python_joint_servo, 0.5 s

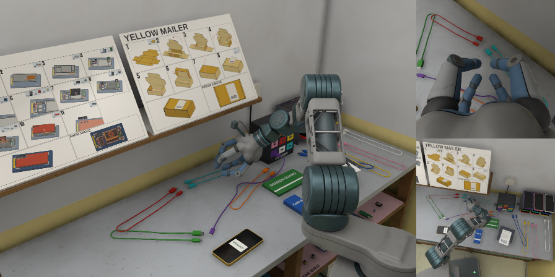R joints 2 58 44 98 -54 22 77, 649 -229 101, 68 34 -65, -10 -84 -54, 32, tips 0 -26 157, 26 0 157, 0 26 157, -26 0 158. Torso joints 578. Base. Camera 37 814 854, 48 -74 -47, -85 -53 -1
arm.servo_j([0.038, 1.016, 0.773, 1.712, -0.951, 0.378, 1.343])
arm.gripper.move(0.032)
arm.move_thumb(0.000, -0.026, 0.157)
arm.move_index(0.026, 0.000, 0.157)
arm.move_middle(0.000, 0.026, 0.157)
arm.move_ring(-0.026, 0.000, 0.158)
torso.move(0.578)
base.move(0.000, 0.000, 0.000)

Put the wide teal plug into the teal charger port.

arm.servo_j([0.091, 0.884, 0.958, 1.525, -0.916, 0.324, 1.385])
arm.gripper.move(0.033)
arm.move_index(0.025, 0.000, 0.157)
